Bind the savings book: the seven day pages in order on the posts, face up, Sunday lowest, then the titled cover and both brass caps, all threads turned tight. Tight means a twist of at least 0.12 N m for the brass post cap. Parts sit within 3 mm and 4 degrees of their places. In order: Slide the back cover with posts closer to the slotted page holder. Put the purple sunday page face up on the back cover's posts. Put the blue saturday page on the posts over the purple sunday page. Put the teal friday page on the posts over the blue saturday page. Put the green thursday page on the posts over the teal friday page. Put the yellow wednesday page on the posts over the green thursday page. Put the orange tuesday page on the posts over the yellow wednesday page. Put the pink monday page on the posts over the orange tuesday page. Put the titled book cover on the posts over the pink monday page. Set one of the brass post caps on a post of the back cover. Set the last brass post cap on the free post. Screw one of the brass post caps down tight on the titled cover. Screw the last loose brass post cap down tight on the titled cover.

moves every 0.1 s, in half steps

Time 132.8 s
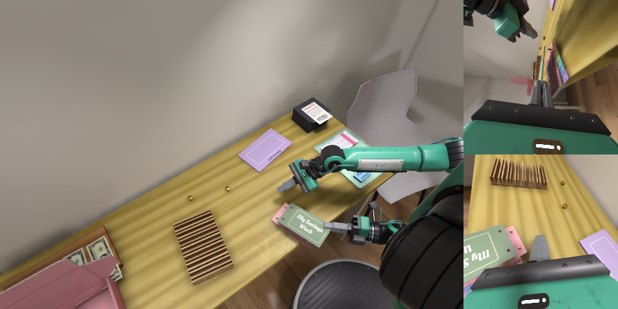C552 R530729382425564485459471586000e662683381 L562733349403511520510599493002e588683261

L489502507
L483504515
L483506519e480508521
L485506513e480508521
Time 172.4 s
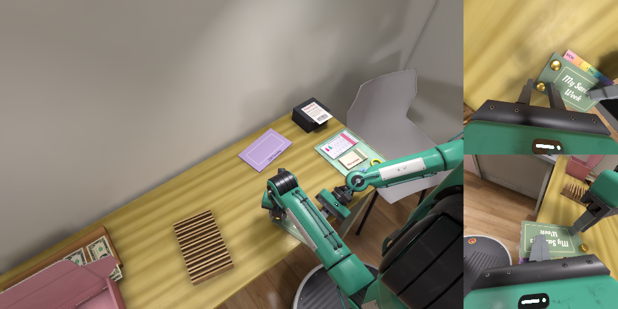C552 R554740352430549449429457556000e678678387 L526741362501600500595499470032e572687281

hold
L500498500
hold
hold
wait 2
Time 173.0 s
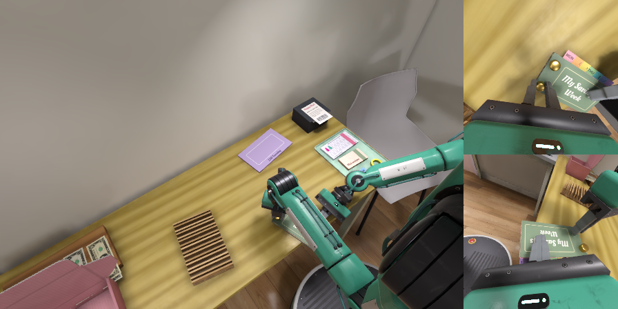C552 R554740352430549449429457556000e678678387 L526741362500600500595499470018e572687281

hold
L500500498500504500500
L500500498500538502500e465506483
L500500498500580502500
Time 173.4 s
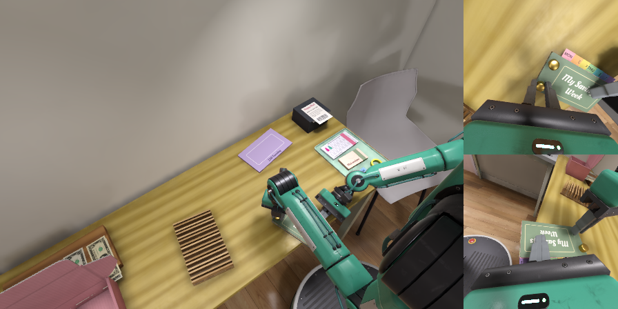C552 R554740352430549449429457556000e678678387 L526741362500600500594500465018e569688280

L500500498500602500500
L500500498500610502500e406504465
L500500500500612502500
L500500500502610500500
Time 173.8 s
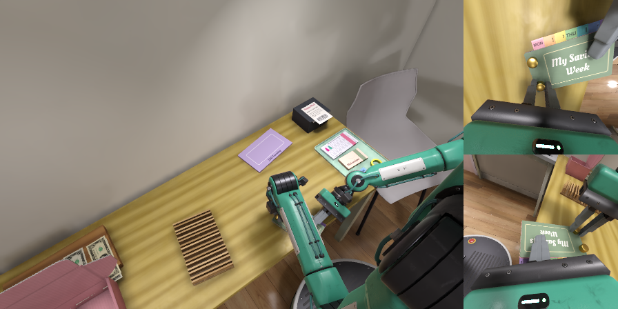C552 R554740352430549449429457556000e678678387 L527741362500600499543499410018e550689272

L500500500502610500500
L500502500500608502500e407482487
L500502500500608502500
L500502498500610500500
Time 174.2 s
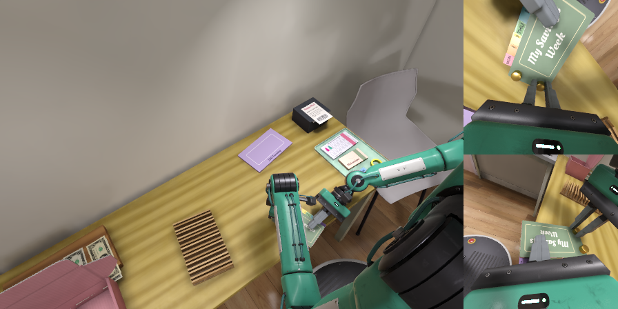C552 R554740352430549449429457556000e678678387 L526741362500600500453500412018e531685269

L500502500500610500500
L502502500500610500500
L502502500500608500500
L504504500502610502500
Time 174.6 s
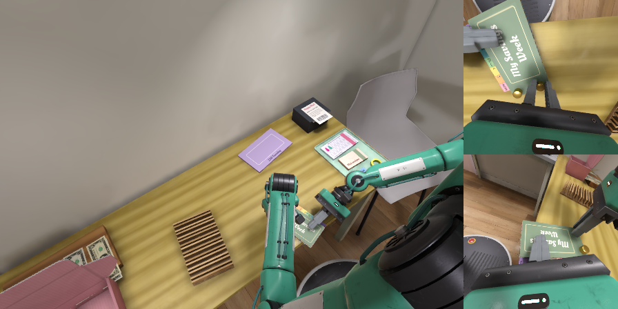C552 R554740352430550449429457556000e678678387 L526741362500600500403500475018e514679270

L504504498502610502500
L506504498500610500500
L506504498500612500500
L508504497500610502500
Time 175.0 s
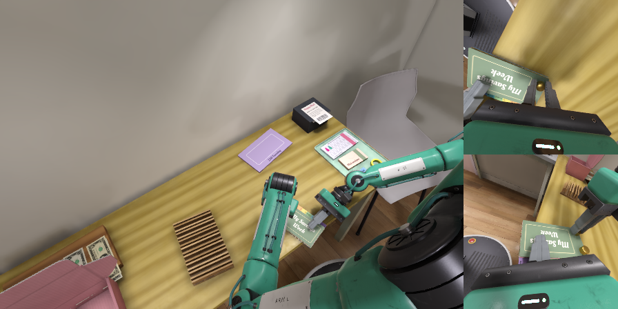C552 R554740352430550449429457556000e678678387 L525741362500600501416500554018e501671274

L508504495500610502500
L510504495500612500500
L510504495498610500500
L511506493498610500500
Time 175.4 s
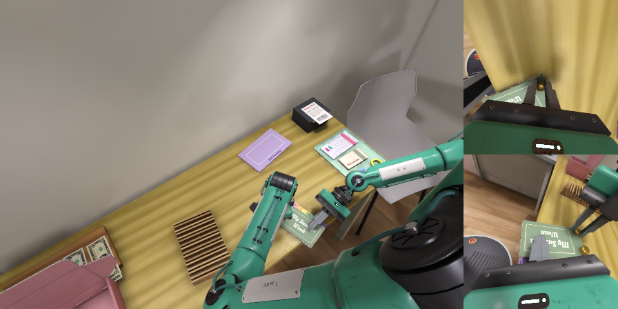C552 R554740352430550448429457555000e678678387 L525741363500600501483499599018e492664279

L511506493498610500500
L511506491498612500500
L509506491498610500500
L509506489498610500500
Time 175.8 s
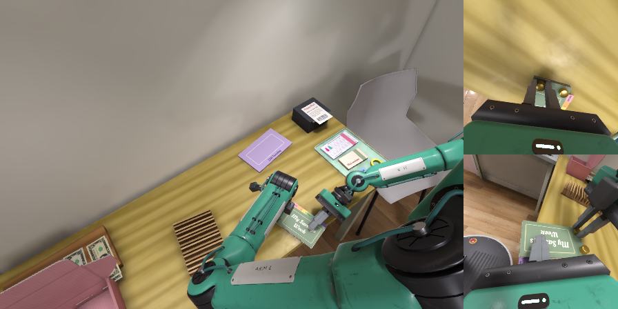C552 R554740352430550448429457555000e679678387 L525740363499600501554500584018e485656285

L509506491498608500500
L507506490498608500500
L507506490498574500500
L505506490498530500500
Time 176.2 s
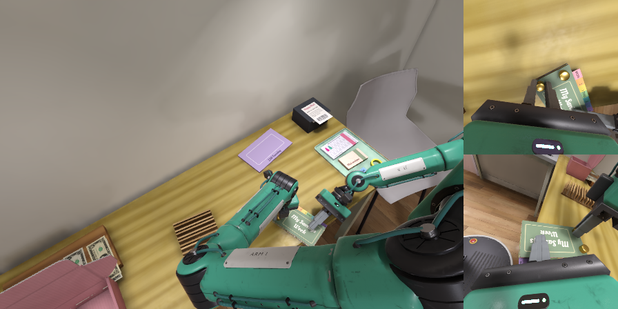C552 R554740351430549448428457555000e679678387 L526740363500600501598499519018e480650290

hold
hold
L505506492498500500514
hold
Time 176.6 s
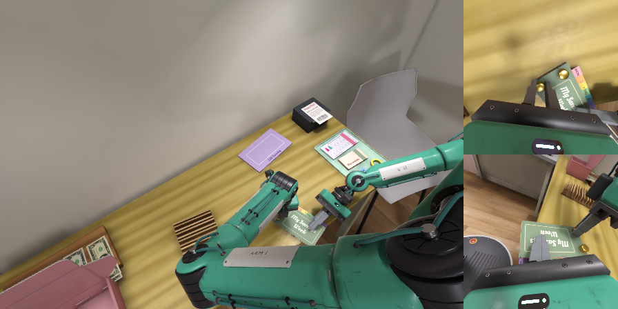C552 R554740351430550448428457555000e678678387 L526741362500600501599499516026e480649290

R498504502
hold
L502498500500482500500
L502498500500440500500
